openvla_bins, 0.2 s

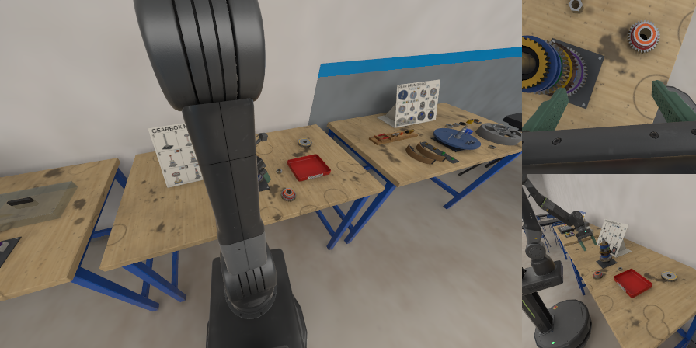R -9 -8 726, 32 45 83, 66 52 -54, 102. Camera 688, 0 -71 -70

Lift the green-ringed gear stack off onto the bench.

102 110 133 143 154 126 244
